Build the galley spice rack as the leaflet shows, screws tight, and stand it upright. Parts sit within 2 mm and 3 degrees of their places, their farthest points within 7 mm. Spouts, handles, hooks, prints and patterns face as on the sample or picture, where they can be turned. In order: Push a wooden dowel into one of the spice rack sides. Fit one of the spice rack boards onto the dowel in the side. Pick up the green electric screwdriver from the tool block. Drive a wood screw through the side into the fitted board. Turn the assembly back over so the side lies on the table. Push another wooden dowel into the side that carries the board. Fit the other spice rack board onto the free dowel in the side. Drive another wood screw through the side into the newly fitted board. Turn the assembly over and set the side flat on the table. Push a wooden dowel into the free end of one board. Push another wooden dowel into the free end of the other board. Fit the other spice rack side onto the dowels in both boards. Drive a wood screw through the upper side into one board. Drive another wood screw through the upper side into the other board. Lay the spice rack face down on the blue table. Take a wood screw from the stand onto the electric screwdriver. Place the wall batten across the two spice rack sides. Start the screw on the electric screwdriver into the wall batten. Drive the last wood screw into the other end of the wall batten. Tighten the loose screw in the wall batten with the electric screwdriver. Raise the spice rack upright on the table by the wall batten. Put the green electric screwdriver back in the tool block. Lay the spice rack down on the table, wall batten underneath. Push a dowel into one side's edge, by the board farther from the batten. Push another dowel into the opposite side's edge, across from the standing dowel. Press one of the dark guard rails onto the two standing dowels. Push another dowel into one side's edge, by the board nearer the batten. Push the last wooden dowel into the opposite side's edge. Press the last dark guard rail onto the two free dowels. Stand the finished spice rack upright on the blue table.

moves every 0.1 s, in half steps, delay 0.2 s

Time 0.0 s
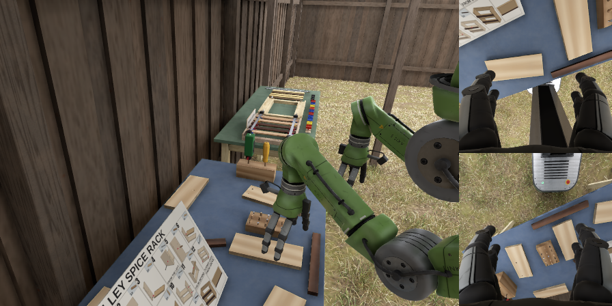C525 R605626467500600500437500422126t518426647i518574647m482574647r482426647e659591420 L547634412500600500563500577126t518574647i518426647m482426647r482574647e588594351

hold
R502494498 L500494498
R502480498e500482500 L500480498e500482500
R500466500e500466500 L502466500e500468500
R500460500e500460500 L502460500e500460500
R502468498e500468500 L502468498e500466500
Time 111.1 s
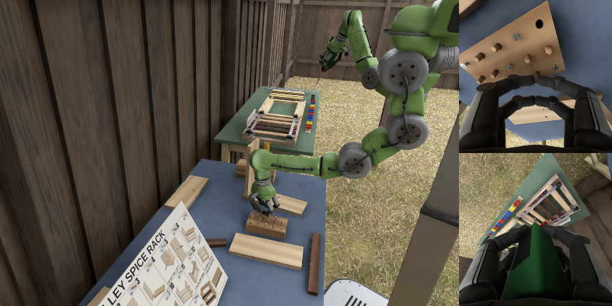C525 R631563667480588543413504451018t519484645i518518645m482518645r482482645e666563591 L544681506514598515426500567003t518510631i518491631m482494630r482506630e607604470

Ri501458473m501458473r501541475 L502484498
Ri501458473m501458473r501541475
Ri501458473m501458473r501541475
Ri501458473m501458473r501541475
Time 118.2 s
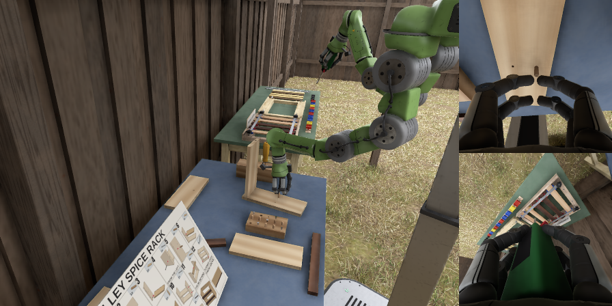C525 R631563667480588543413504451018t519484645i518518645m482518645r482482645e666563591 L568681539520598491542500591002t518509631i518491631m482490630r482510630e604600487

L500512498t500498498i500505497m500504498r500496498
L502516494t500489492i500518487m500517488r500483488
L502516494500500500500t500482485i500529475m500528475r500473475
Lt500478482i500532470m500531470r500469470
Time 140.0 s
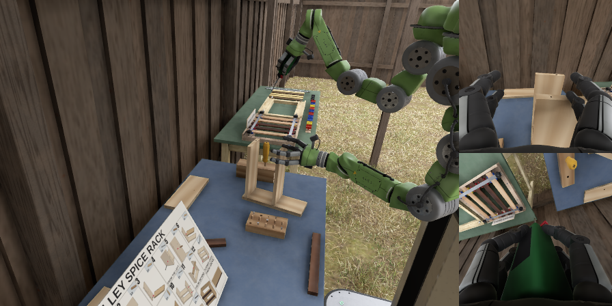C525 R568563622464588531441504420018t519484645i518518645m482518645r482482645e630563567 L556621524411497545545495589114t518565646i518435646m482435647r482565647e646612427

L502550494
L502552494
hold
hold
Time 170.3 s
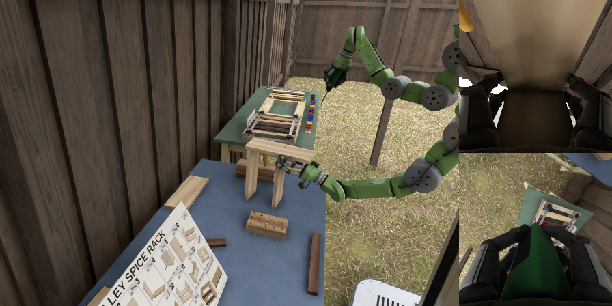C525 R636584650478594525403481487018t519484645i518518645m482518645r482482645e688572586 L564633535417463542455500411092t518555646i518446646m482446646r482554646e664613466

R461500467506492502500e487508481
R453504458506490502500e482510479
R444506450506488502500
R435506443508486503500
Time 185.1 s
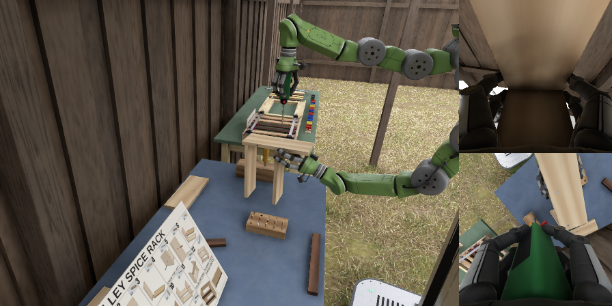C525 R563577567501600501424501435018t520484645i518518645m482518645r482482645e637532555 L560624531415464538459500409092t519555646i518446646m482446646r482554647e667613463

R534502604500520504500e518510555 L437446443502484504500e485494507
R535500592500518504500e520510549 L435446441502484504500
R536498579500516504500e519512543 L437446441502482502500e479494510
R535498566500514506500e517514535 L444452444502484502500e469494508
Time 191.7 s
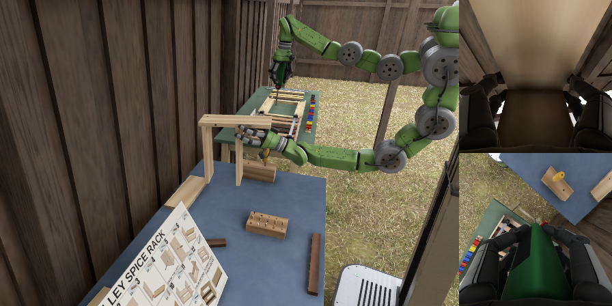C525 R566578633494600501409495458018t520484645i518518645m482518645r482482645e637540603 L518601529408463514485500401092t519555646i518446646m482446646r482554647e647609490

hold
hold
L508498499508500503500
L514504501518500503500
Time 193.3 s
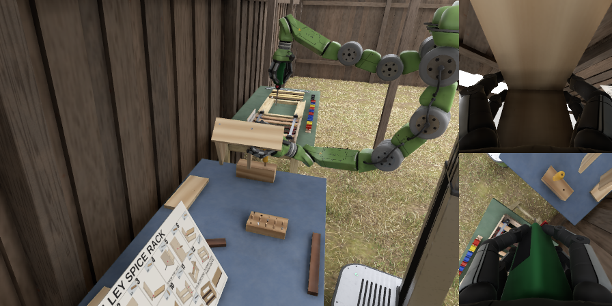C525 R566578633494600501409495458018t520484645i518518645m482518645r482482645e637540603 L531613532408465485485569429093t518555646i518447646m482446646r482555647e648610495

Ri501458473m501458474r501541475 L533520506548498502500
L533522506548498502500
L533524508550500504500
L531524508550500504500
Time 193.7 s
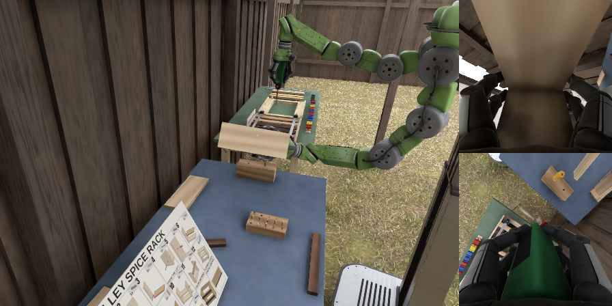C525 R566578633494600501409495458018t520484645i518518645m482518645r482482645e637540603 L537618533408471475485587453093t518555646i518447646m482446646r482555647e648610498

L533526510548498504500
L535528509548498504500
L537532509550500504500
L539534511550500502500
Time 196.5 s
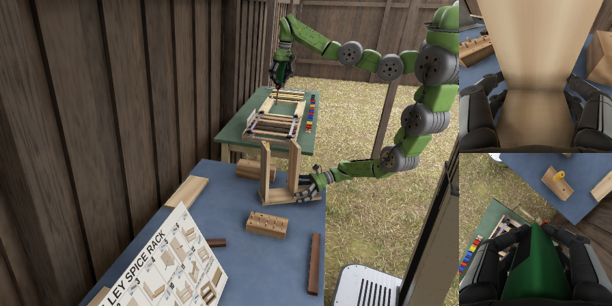C525 R566578633494600501409495458018t520484645i518518645m482518645r482482645e637540603 L581684548408537486485499599093t518555646i518447646m482446646r482555646e659614498

hold
hold
hold
L502498500500500498500t500467498i500546492m500548492r500451492
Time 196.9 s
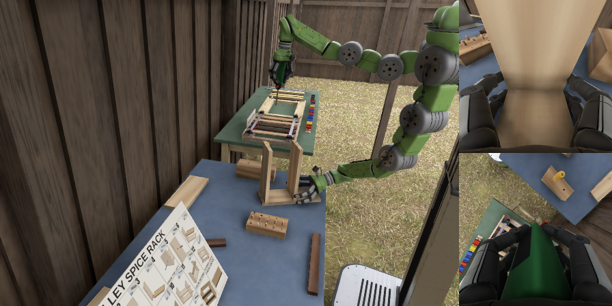C525 R566578633494600501409495458018t520484645i518518645m482518645r482482645e637540603 L582685548408537486485500599093t518555646i518447646m482446646r482555646e658614499

L504496500t500492501i500511501m500512501r500488501
Lt500501500i500499500m500499500r500501500
Ri501458473m501458474r501541475 L504496496500500502500t500501500i500499500m500499500r500501500
Ri501458473m501458474r501541475 Lt500502500i500499500m500499500r500501500
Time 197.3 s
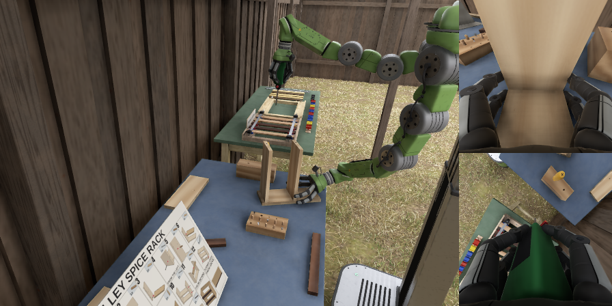C525 R566578633494600501409495458018t520484645i518518645m482518645r482482645e637540603 L582685548409538486485500599095t518556647i518445647m482445647r482556647e658614499

Ri501458473m501458474r501541475 Li500499500m500499500r500501500
Ri501458473m501458474r501541475 Lt500507499i500494500m500494500r500506500
Ri501458473m501458474r501541475 Lt500510499i500488500m500489500r500513500
Ri501458473m501458474r501541475 Lt500508500i500490500m500491500
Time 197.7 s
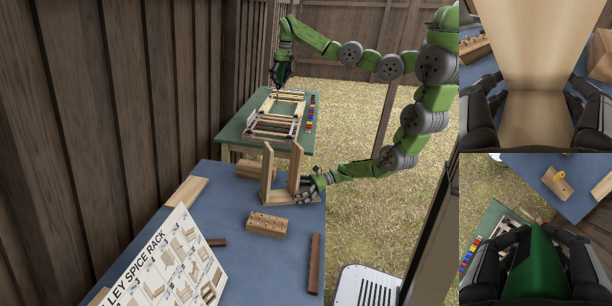C525 R566578633494600501409495458018t520484645i518518645m482518645r482482645e637540603 L582685548408537486485500599100t518559646i518443646m482443646r482559646e658614499

Ri501458473m501458474r501541475 L502498498t500503501i500496500m500495500r500505500
Rt498528484i501458473m501458474r501541475 Lt500499501r500497500
Ri501458473m501458474r501541475 L504498500t500494500i500502500m500502500r500498500
Ri501458473m501458474r501541475 L518492501t500487500i500507500m500508500r500494500
Ri501458473m501458474r501541475 L536484503i500512500m500512500r500490500
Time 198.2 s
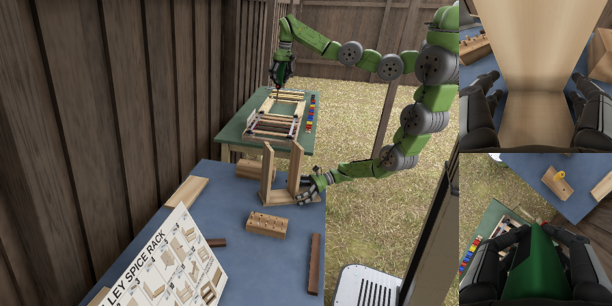C525 R566578633494600501409495458018t520484645i518518645m482518645r482482645e637540603 L582685548408537486485500599118t518567647i518434647m482434647r482569647e658614499

Ri501458473m501458474r501541475 L554476504502498500500t500492500i500512500m500512500r500488500
Ri501458473m501458474r501541475 L563470505508494503500t500496500i500512500m500512500r500488500
Ri501458473m501458474r501541475 L552464492521480508500t500497500i500512500m500512500r500488500
Ri501458473m501458474r501541475 L532456477537466515500t500496500i500512496m500512496r500488500
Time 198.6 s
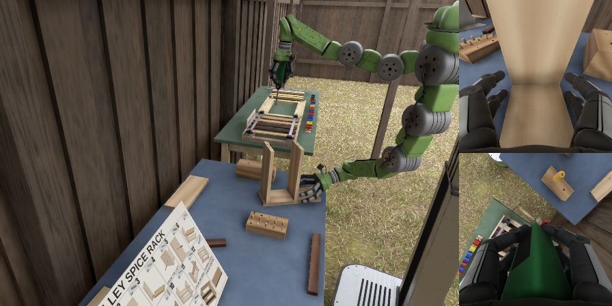C525 R566578633494600501409495458018t519484645i518518645m482518645r482482645e637540603 L589682549408537486484499599095t518555647i518444647m482444647r482559647e660615496

Ri501458473m501458474r501541475 L517450459546458519500t500494500i500512491m500512491r500488495
Ri501458473m501458474r501541475 L510446443548454522500t500493500i500513486m500513485r500488490
Ri501458473m501458474r501541475 L503444432548452524500t500492497i500512488m500511488r500487485
Ri501458473m501458474r501541475 L500442426548454526500t500491493i500511492m500510492r500489488
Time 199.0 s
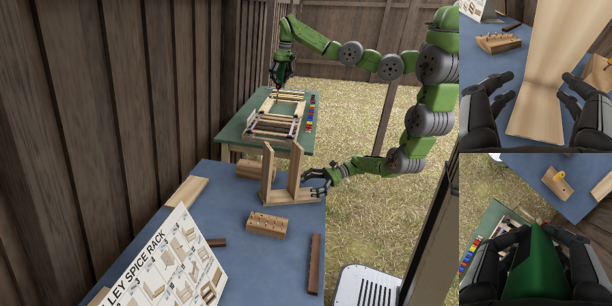C525 R566578633494600501409495458018t519484645i518518645m482518645r482482645e637540603 L596675546409534478469479593078t518551647i518457645m482457645r482547646e662615493

Ri501458473m501458474r501541475 L496440422548454526500t500491490i500510497m500510497r500489493
Ri501458473m501458474r501541475 L490440425548452526500t500489487i500509499m500510499r500490498
Ri501458473m501458474r501541475 L481438429548450524500t500489490i500505499m500510499r500489499
Ri501458473m501458474r501541475 L475438432546450525500t500491494i500505500m500505500r500495500
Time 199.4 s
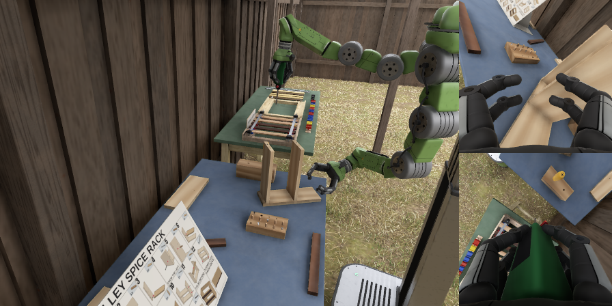C525 R566578633494600501409495458018t519484645i518518645m482518645r482482645e637540603 L597663531414531460449444566052t518540642i518472631m482471631r482531632e663615484

Ri501458473m501458474r501541475 L465436436544450525500t500494498i500505500m500504500r500495500
Ri501458473m501458474r501541475 L457434441544448523500t500495499r500496500
Ri501458473m501458474r501541475 L452436446544448521500t500495500i500503500m500502500
Ri501458473m501458474r501541475 L446440450544446521500t500493500
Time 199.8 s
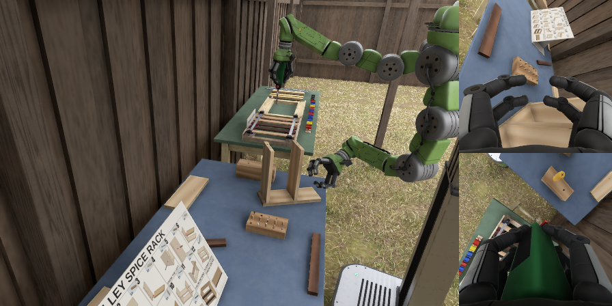C525 R566578633494600501409495458018t519484645i518518645m482518645r482482645e637540603 L593651516425535443445419522033t518527631i518479631m482481630r482521631e664614480

Ri501458473m501458474r501541475 L438450455542446519500
Ri501458473m501458474r501541475 L433462459541446517500t500495500
Ri501458473m501458474r501541475 L431484463543446517500t500498499i500505498m500505498r500495498
Ri501458473m501458474r501541475 L429506467545446515500t501500500i500501500m500500501r500500501
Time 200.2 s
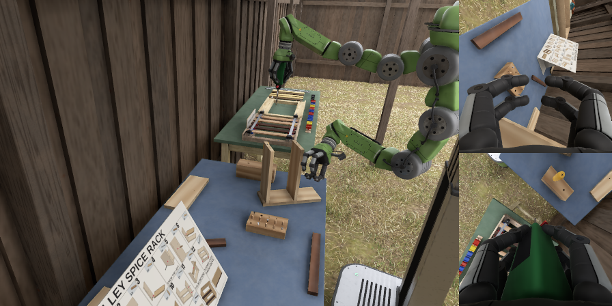C525 R566578633494600501409495458018t519484645i518518645m482518645r482482645e637540603 L582639505444546431458413476022t518521631i518483631m482483630r482517630e661613486

Ri501458473m501458474r501541476 L433532469547446510500t500499500m500499500r500501500
Ri501458473m501458474r501541476 L442550470547448508500i500498501m500498501r500502501
Ri501458473m501458474r501541475 L451562468549450508500
L461570463551452508500
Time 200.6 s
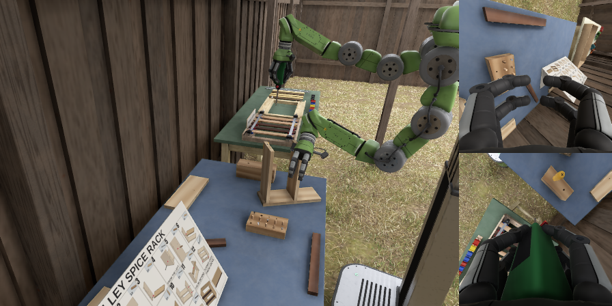C525 R566578633494600501409495458018t519484645i518518645m482518645r482482645e637540603 L567640498469567432487427433017t519518630i518485630m482484630r482516630e648611495

L473576458553456510500
L483576459555460514500
L489570467551464516500
L494562474547470516500
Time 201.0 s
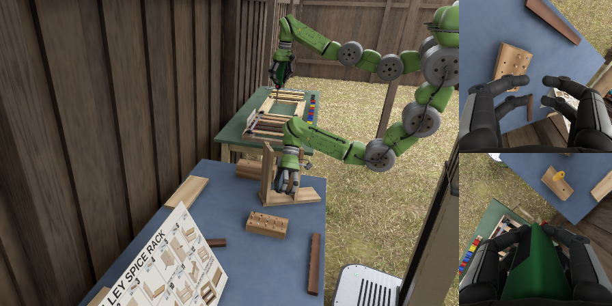C525 R566578633494600501409495458018t519484645i518518645m482518645r482482645e637540603 L558655491486587452518455413017t518517630i518483631m482483630r482517631e639610493

L499552482541476515500
L501542488533480512500
L502536494521486508500
L502530498510494505500
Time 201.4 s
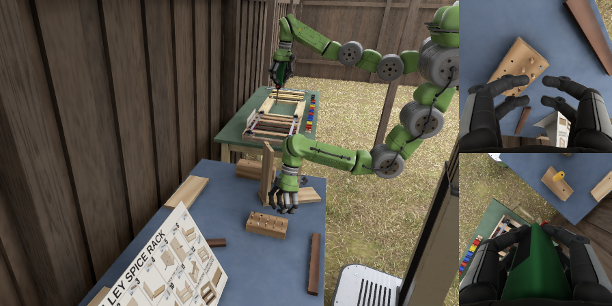C525 R566578633494600501409495458018t519484645i518518645m482518645r482482645e637540603 L556669486484597481542489410017t518517630i518483631m482483631r482517631e642613487

L504520500506498502500
hold
hold
hold
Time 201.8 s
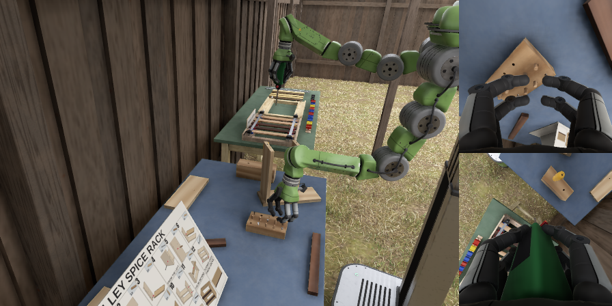C525 R566578633494600501409495458018t519484645i518518645m482518645r482482645e637540603 L556676486482598490548500412017t518517630i518483631m482483631r482517631e644614485

hold
L502498498
L500500498
L500500498
hold
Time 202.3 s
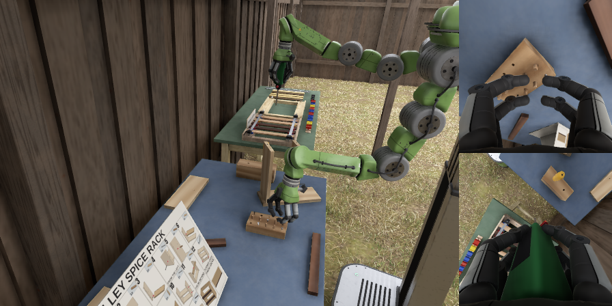C525 R566578633494600501409495458018t519484645i518518645m482518645r482482645e637540603 L556676486482598490548500412017t518517630i518483631m482483631r482517631e645614485

hold
L504510500
L506522502
L506526502
L504524502498502502500
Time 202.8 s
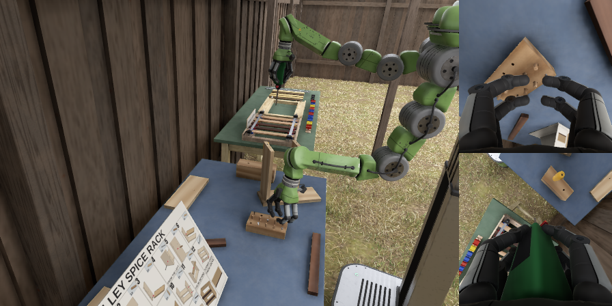C525 R566578633494600501409495458018t519484645i518518645m482518645r482482645e637540603 L555676486482598490548500412017t518517630i518483631m482483631r482517631e644614485

L502520502
L502514500
L502506500
hold
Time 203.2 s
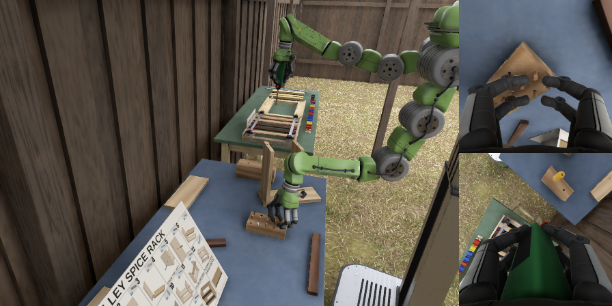C525 R566578633494600501409495458018t519484645i518518645m482518645r482482645e637540603 L556682486482598490548500412017t518517630i518483631m482483631r482517631e645614485

hold
hold
Lt500497500i500503500m500503500r500497500
L502496500502500500500t500495500i500505500m500505500r500495500
Lt500495500i500505500r500495500
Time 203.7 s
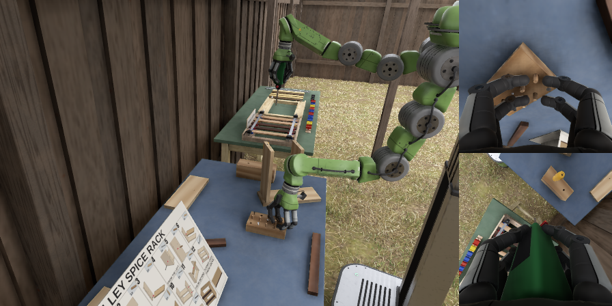C525 R566578633494600501409495458018t519484645i518518645m482518645r482482645e637540603 L556684486481598490547500412017t518517630i518483631m482483631r482517631e645614485

Lt500496500i500505500m500505500r500495500
Lt500497500i500505500m500505500r500495500
Lt500497500i500505500m500505500r500495500
Lt500502500i500501500m500505500r500495500
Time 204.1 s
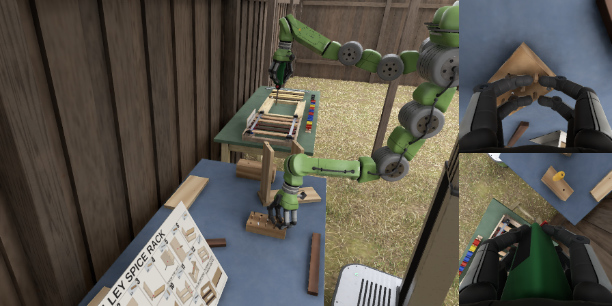C525 R566578633494600501409495458018t519484645i518518645m482518645r482482645e637540603 L556683486482598490547500412006t518511630i518489631m482489631r482511631e645614485

Lm500505500r500495500
Lt500498498i500504497m500502498r500497498
Lt500495498i500507496m500505496r500494496
Lt500495498i500507496m500506495r500494495
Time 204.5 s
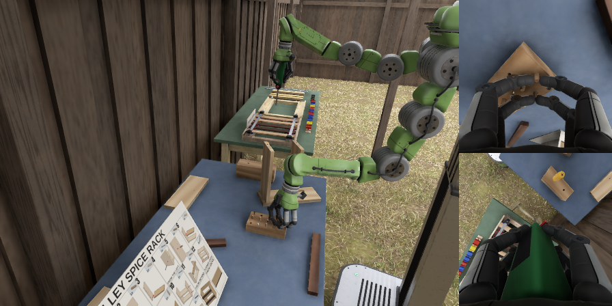C525 R566578633494600501409495458018t519484645i518518645m482518645r482482645e637540603 L556683486481598490547500412006t518513631i518490631m482492632r482508632e645614485

Li500506497
Lt500496498i500507497
hold
L504494500
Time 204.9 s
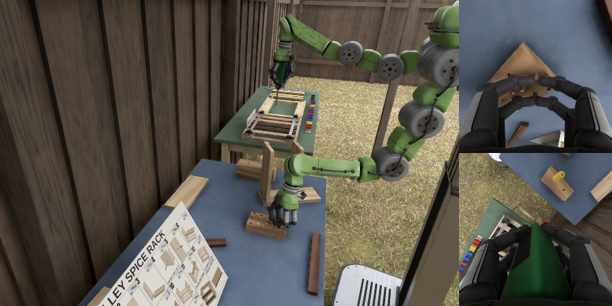C525 R566578633494600501409495458018t519484645i518518645m482518645r482482645e637540603 L556683486482598490547500412003t518510630i518492630m482494629r482506629e645614485

L504490500
L502488500
L502484500
L502482500
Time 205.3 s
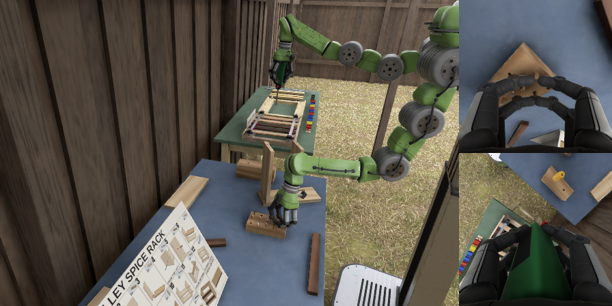C525 R566578633494600501409495458018t519484645i518518645m482518645r482482645e637540603 L556682486482598490548500412003t518510630i518492631m482494629r482506629e645614485

L502482500
L502482500
L502484500
L502490500
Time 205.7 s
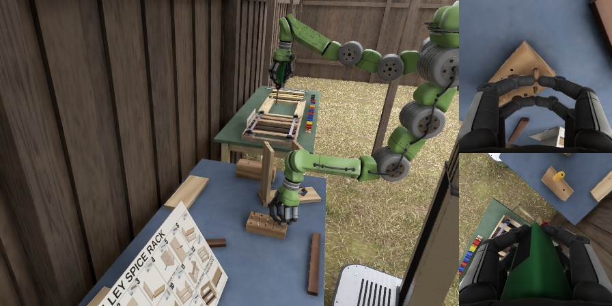C525 R566578633494600501409495458018t519484645i518518645m482518645r482482645e637540603 L556680486482598490547500412003t518510630i518492631m482494629r482506629e645614485

hold
hold
L502478500500500498500
L496456502500502498500
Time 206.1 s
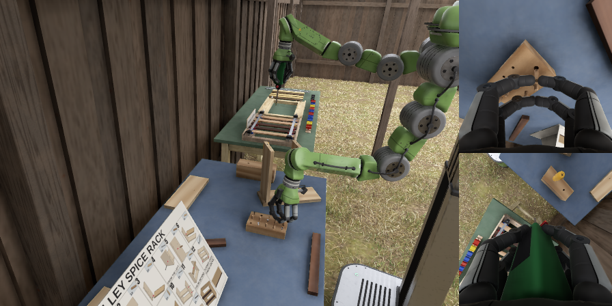C525 R566578633494600501409495458018t519484645i518518645m482518645r482482645e637540603 L556677486482598490547500412003t518510630i518492631m482494629r482506629e645614485

L481440517500508498500
L468434533502512496500m500504498r500496498
L454424550502514498500i500506497m500504499
L445418562502516500500
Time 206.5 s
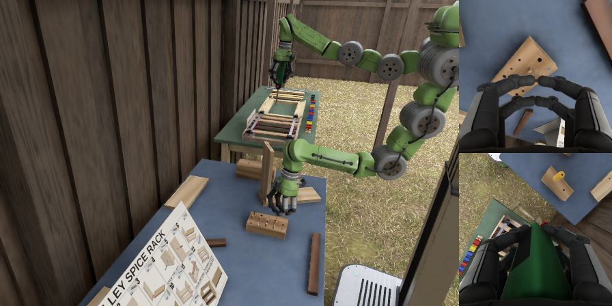C525 R566578633494600501409495458018t519484645i518518645m482518645r482482645e637540603 L554668489483598491544500410003t518510630i518492631m482494629r482506629e643613485

L439414573504518502500
L444412575504520502500
L452408578502520502500
L460406581502520504500
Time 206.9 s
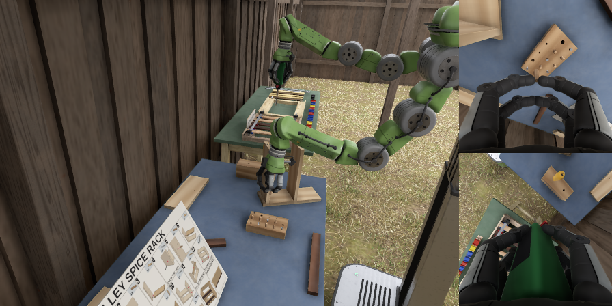C525 R566578633494600501409495458018t519484645i518518645m482518645r482482645e637540603 L541652502482598495533501406003t518510630i518492631m482494630r482506629e629607490

L474406584502522506500
L487406587500526506500
L499408590500526506500
L507412590500526506500
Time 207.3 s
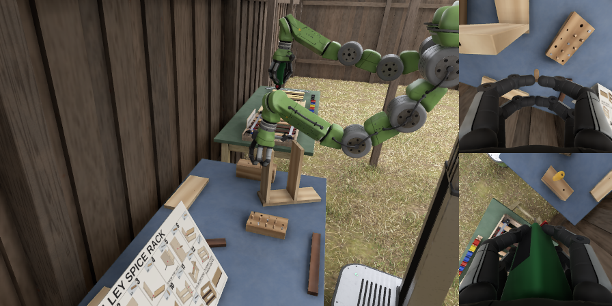C525 R566578633494600501409495458018t519484645i518518645m482518645r482482645e637540603 L534632520479598499518503402003t518510630i518492631m482494630r482506629e617599497

L519426585500526504500
L528442578498526502500
L535468564496526498500
L536490547496524494500
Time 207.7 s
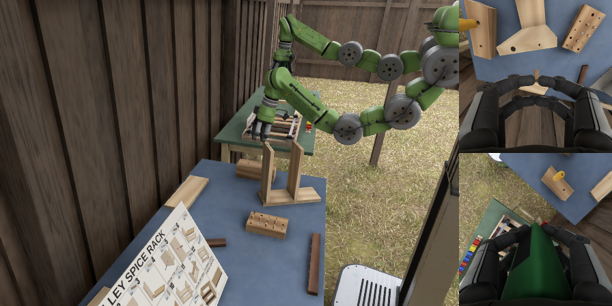C525 R566578633494600501409495458018t519484645i518518645m482518645r482482645e637540603 L535616539475597503498503400003t518510630i518492631m482494630r482506629e613591506

L526512526498516494500
L513522509498508496500
L504518500
L502504498
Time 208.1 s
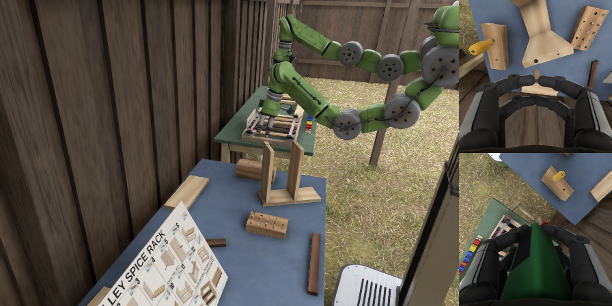C525 R566578633494600501409495458018t519484645i518518645m482518645r482482645e637540603 L541615548479598503484500401003t518510630i518492631m482494630r482506629e614589511

hold
hold
hold
hold
L504498498
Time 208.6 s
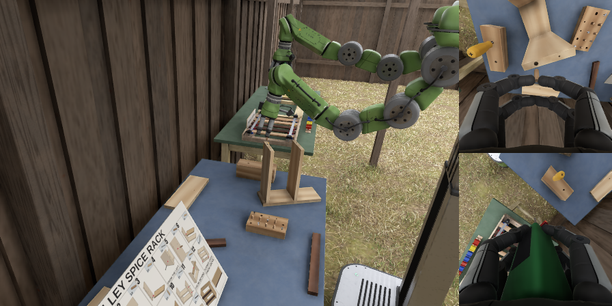C525 R566578633494600501409495458018t519484645i518518645m482518645r482482645e637540603 L541617548479598503483500401003t518510630i518492631m482494630r482506629e615590511

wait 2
L506504496
L508512495
L508516497
L508512499
